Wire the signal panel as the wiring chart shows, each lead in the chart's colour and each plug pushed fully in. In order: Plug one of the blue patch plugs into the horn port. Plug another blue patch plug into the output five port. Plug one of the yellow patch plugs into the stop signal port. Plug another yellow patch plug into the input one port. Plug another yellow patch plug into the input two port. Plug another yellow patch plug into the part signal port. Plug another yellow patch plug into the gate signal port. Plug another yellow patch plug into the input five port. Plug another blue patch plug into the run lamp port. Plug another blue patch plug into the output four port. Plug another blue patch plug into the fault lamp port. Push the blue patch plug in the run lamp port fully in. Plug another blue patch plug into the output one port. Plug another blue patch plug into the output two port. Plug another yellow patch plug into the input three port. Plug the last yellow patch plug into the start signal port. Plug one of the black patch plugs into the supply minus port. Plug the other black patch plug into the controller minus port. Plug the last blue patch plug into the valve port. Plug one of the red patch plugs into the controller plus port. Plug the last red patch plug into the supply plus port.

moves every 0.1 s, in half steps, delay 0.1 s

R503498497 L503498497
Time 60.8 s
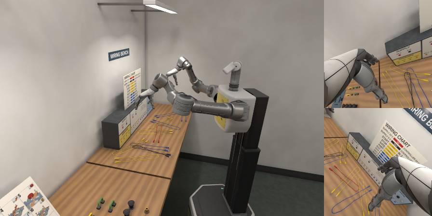C521 R522617707500600500400500494104t509490633i525612635m507613635r489613631e595632743 L471629590500600500600500506104t509510633i525388635m507387635r489387631e530592508

R503492497 L503492497
R503478499e498480499 L503478499e499484504
R503462499e500464500 L503462499e499466504
R505452498e500456500 L503454497e499458504
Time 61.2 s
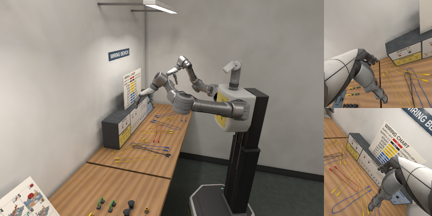C521 R522613708500600500400500493104t509490633i525612635m507613635r489613631e595628743 L471625590500600500600500506104t509510633i525388635m507387635r489387631e530587508

R505452498e498456499 L505454498e499460504
R503458497e498460499 L503460497e499462504
R501474496e500474500 L503474499e499474504
hold
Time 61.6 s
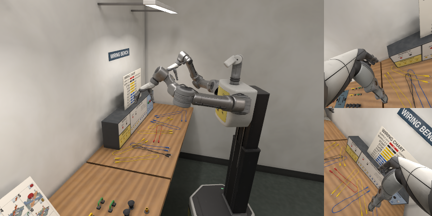C521 R522605707500600500400500493104t509490633i525612635m507613635r489613631e595620743 L471617590500600500600500506104t509510633i525388635m507387635r489387631e530579508

hold
hold
hold
hold
hold
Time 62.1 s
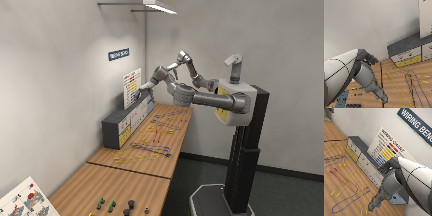C521 R522605707500600500400500493104t509490633i525612635m507613635r489613631e595620743 L471617590500600500600500506104t509510633i525388635m507387635r489387631e530579508

Li498500500m499513500r500505501
Li495500500m498542489r499529498
Li493500500m499559463r499563474
Li494500500m501546449r500560447
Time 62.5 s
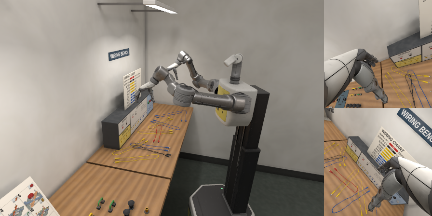C521 R522605707500600500400500493104t509490633i525612635m507613635r489613631e595620743 L471617590500600500600500506084t509510633i520387635m505432621r484424626e530579508

Lm501521460r506533450
Lr502505471
Lm501501495r500500489
Lr500500494
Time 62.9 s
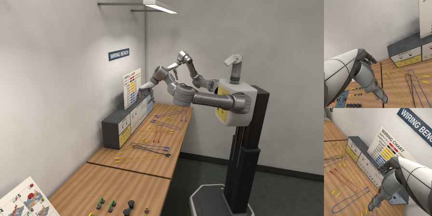C521 R522605707500600500400500493104t509490633i525612635m507613635r489613631e595620743 L471616590500600500600500506073t509510633i517388634m506453581r490456575e530579508

hold
Ri498500500m499490500r500496501
Ri495500500m498463491r499475498
Ri493500500m499442467r499439478
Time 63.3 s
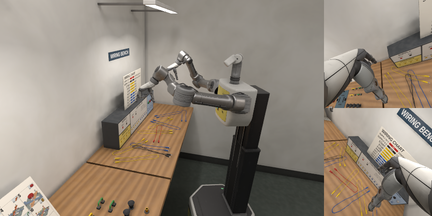C521 R522605707500600500400500493098t509490633i523612635m505597634r488604632e595620743 L471616590500600500600500506073t509510633i517388634m507453581r490456571e530579508

Ri494500499m501451451r500438450
Rr502464446
Rm501494483r502491465
Rr501501489
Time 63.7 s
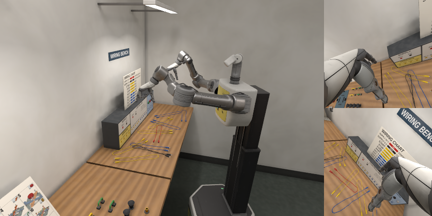C521 R522605707500600500400500493072t509490633i517608636m506548587r489543579e595620743 L471616590500600500600500506073t509510633i517388634m507453581r490456571e530579508

Rm500499494r500500496
Rr500500498
B501495496
B502485488
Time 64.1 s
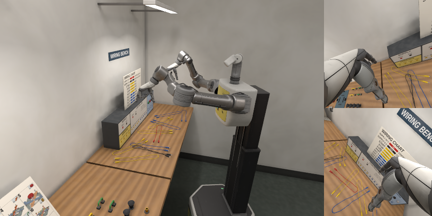C521 R523604708500600500400500494071t509490633i517608636m506547580r489543572e596620744 L471616591500600500600500506073t509510633i517388634m507453581r490456571e530579510

B504474479
B505464471
B506455465
B507449460
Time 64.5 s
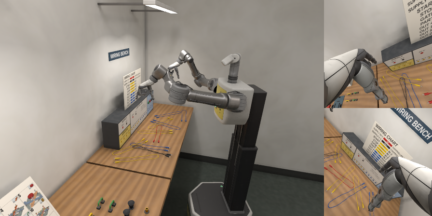C521 R528604728500600500400500501071t509490633i517608636m506547580r489543571e606620762 L469617615500600500600500499073t509510633i517388634m507453581r490456571e520579534

B507446457
B507444456
B507446457
B506450459
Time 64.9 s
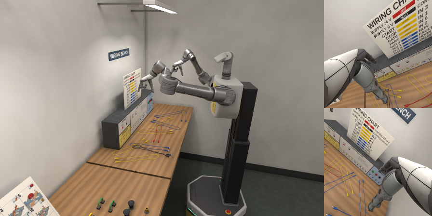C521 R543605766500600499401500514071t509490633i517608636m506547580r489543571e625620789 L470617662500600500599500486073t509510633i517388634m507453581r490456571e510579574

B505455464
B505463471
B504474479
B503485487
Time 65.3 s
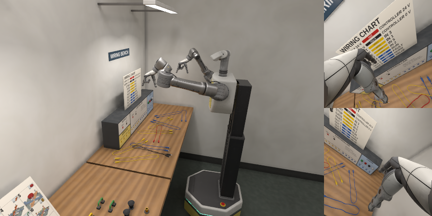C521 R559605794500600499403500524071t509490633i517608636m506547580r489543571e640619806 L475616697500600499597500476073t509510633i517388634m507453581r490456571e506579602

hold
hold
L500498494
hold
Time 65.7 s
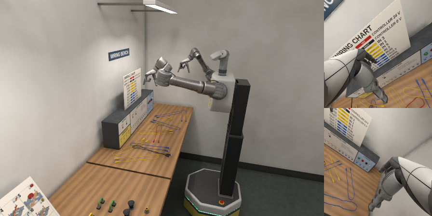C521 R560604795500600500403500525071t509490633i517608636m506547580r489543571e641619807 L475616700500600500597500475073t509510633i517388634m507453581r490456571e505579604

hold
hold
hold
hold
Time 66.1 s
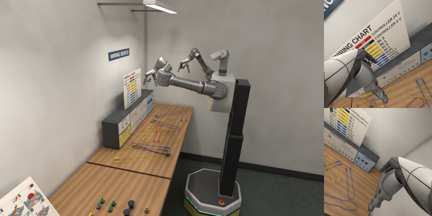C521 R561605797500600499403500525071t509490633i517608636m506547580r489543571e641620807 L475617702500600499597500475073t509510633i517388634m507453581r490456571e505579605

hold
hold
L503502499
L503510499503500497500
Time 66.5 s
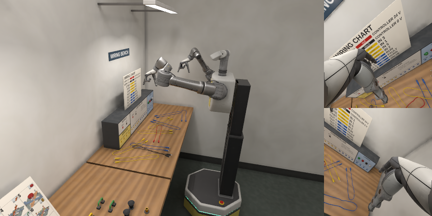C521 R560605796500600500403500525071t509490633i517608636m506547580r489543571e641620807 L475616701500600500597500475073t509510633i517388634m507453581r490456571e505579605

L502520494507502494500e494530493
R501498496 L500526487509502493500e492542486
L497532484511502493500e492554482
L498538482514500492500e493562474
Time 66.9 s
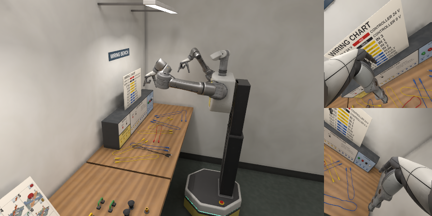C521 R560605797500600500403500525071t509490633i517608636m506547580r489543571e641620807 L475623700505600506596497473073t509510633i517388634m507453581r490456571e504588601

L499546480515500489500e495568468
L498550476518500487500e496578466
L498552471519498488500e503592456
L496556464522496487500e509594454
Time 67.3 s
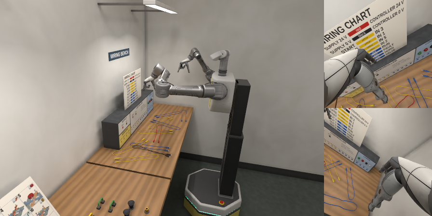C521 R560605797500600499403500525071t509490633i517608636m506547580r489543571e641620807 L475633696514597519596492473073t509510633i517388634m507453581r490456571e503605592

L495558456522494487500e517600449
L496560447524494488500e525604443
L495562440523490489500e535604436
L494562431523488489500e545604436
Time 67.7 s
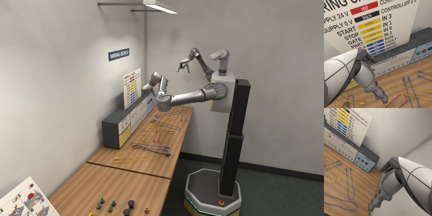C521 R560605797500600499403500525071t509490633i517608636m506547580r489543571e641620807 L474645688521592534596487476073t509510633i517388634m507453581r490456571e509627579

L495560423524486492500e556602431
L497562416524484494500e568598427
L499560406521480495500e576590428
L502558396518478496500e585582427
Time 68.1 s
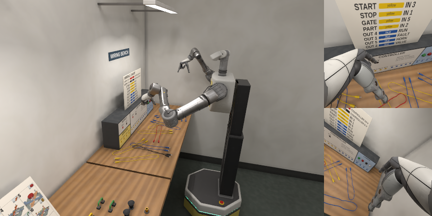C521 R560605797500600499403500525071t509490633i517608636m506547580r489543571e641620807 L472658671521583552598485485073t509510633i517388634m507453581r490456571e523648562

L507558390515478499500e593574428
L511554385513478500500e599564430
L516550384510478502500e602552433
L521546382507478503500e605542437
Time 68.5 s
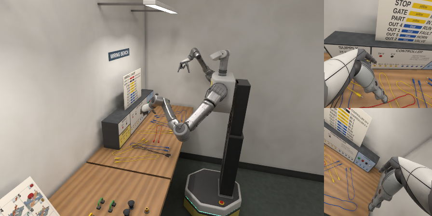C521 R560605797500600499403500525071t509490633i517608636m506547580r489543571e641620807 L473670647511576564599486500073t509510633i517388634m507453581r490456571e546662546

L527540382503478503500e605530441
L531534383500478504500e604520445
L533526389498480506500e600512450
L537522396498482506500
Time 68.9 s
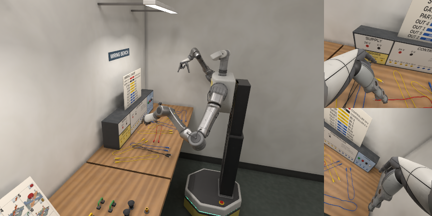C521 R560605796500600499403500525071t509490633i517608636m506547580r489543571e641620807 L479679619496575566598490518073t509510633i517388634m507453581r490456571e569667533

L538516405495484507500
L536512415493486506500
L535508423494488504500
L533504433494490504500
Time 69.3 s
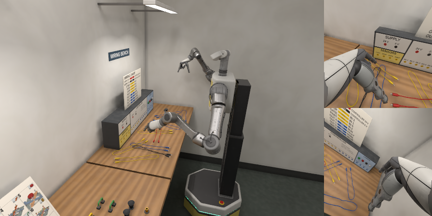C521 R560605796500600500403500525071t509490633i517608636m506547580r489543571e641620807 L486682601486577563596494528073t509510633i517388634m507453581r490456571e588666524

L530500443492492504500
L526498454492494504500
L522498463495496502500e534484483
L517498472497498503500e525484486
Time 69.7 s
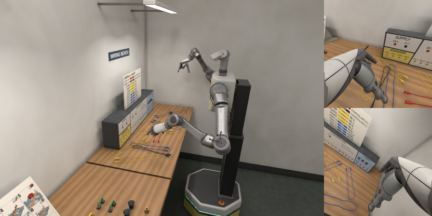C521 R560605796500600500403500525071t509490633i517608636m506547580r489543571e641620807 L491682589481579558594499533073t509510633i517388634m507453581r490456571e599662520

L511498483497498501500e515492493
L507498492e505498498
hold
hold
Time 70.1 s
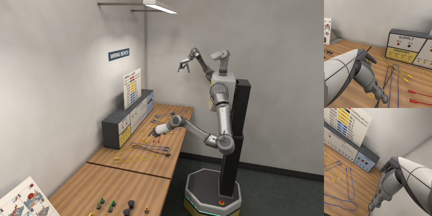C521 R560605796500600500403500525071t509490633i517608636m506547580r489543571e641620807 L493682586479580556594500535073t509510633i517388634m507453581r490456571e601661519

hold
hold
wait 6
R490518492497504501500t501504501i500501500e520492499
R476542485493510502500t501508501i499497500e541484498
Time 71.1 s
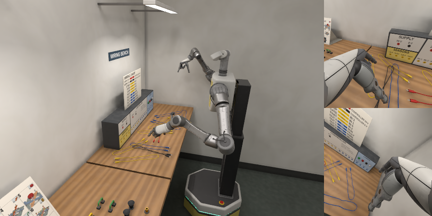C521 R559606796500600499404500526070t509491633i517607636m506547580r489543571e643619807 L493682586480580556594500535073t509510633i517388634m507453581r490456571e601661519

R465562479490514505500t502510501i500494500e536494496
R459576472487516506500t502510500i500491500e517520496
R452588469485520507500t502509500i500491499e494542493
R446596467484522509500t502509497i500490496
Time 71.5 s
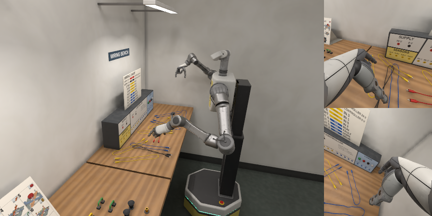C521 R548625789496599488409501540050t511505634i516595635m506547580r489543571e646621806 L493682586480580556594500535073t509510633i517388634m507453581r490456571e601661519

R444598466484520509500t502510493i500490492
R447596465486520510500t503510490i500491490
R447596465485522511500t502509491i500491492e464598471
R447596465485522511500t502509495i501491496e459612461
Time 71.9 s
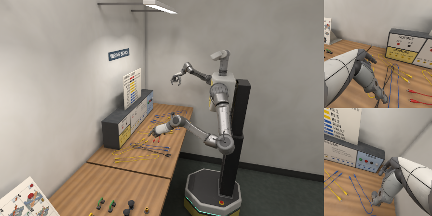C521 R535647782487597478416501554030t514519623i516582624m506547580r489543571e641637803 L493682586480580556594500535073t509510633i517388634m507453581r490456571e601661519

R445598464487522512500t502508498i501490499
R445598464487522512500t501506499i500494499
R448598463487522512500t501504500i501495500 L503498499
R447600465489522513500t501503500i501496500
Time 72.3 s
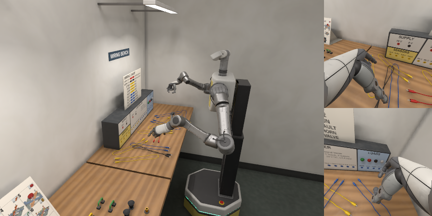C521 R524666775477593472425501566019t516525622i517574623m506547580r489543571e633658793 L493682586480580556594500535073t509510633i517388634m507453581r490456571e601661519

R447600465488522515500t501505500
R446598463488522515500i500498500
R448600463490522515500t500504499i500495498r500500499
R449600466490522515500t500501500i499499500r500501500
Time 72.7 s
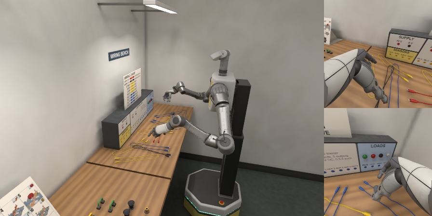C521 R510690767462587468437501578011t516531622i518569623m506547580r489543571e629677776 L493682586480580556594500535073t509510633i517388634m507453581r490456571e601661519

R456604469490522515500r500500501
R467608475492522516500i500501501r500500501e499560410
R481598482495518513500
R493580491497512509500
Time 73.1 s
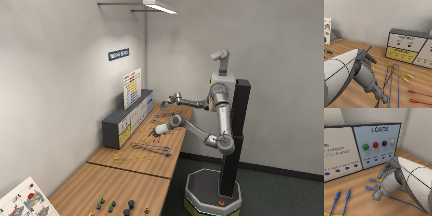C521 R503712763450581470448500586012t516530622i518571624m506547580r489543572e628689758 L493682586480580556594499535073t509510633i517388634m507453581r490456571e601661519

R500556496498508506500
R503534499499504504500
R502516501
hold
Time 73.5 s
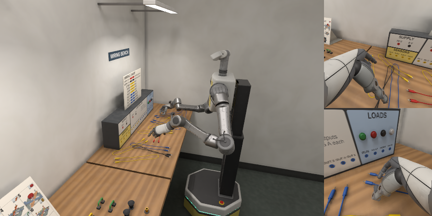C521 R503718762448580470450500587012t516530622i518571624m506547580r489543572e630692752 L493682586480580556594499535073t509510633i517388634m507453581r490456571e601661519

hold
R502500501
hold
hold
hold
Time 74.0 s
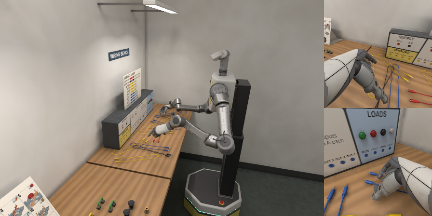C521 R503719762448580470451500587012t516530622i518571624m506547580r489543572e630692752 L493682586480580556594499535073t509510633i517388634m507453581r490456571e601661519

hold
R503498503
R503496503
hold
R504498501
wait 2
